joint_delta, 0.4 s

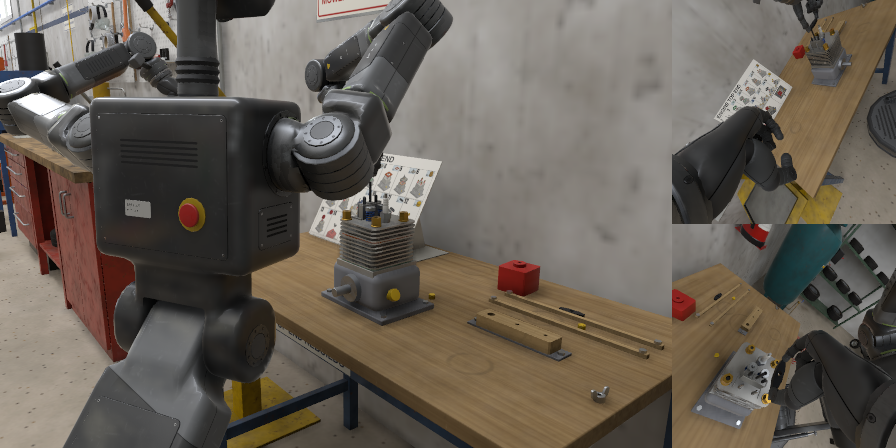R joints 135 9 -123 91 -47 110 1, 398 -113 1057, 0 -5 -100, -48 -87 4, 31, tips 15 15 125, 15 77 125, 6 45 62, -10 42 56, -22 42 51. L joints 138 76 -109 96 125 -83 -36, 412 364 1113, 0 0 -100, -50 87 0, 12, tips 17 -28 106, 17 -67 108, 6 -43 74, -10 -40 66, -21 -39 59. Torso joints 253. Base. Camera -688 -572 1233, 87 42 -24, 44 -90 -1

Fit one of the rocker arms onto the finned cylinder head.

R491499499503498491506485t501513499i501488499m500500500r500500500l500500500 L500500500500500500499501t500500500i500501500m500500500r500500499l500500500 B500500500
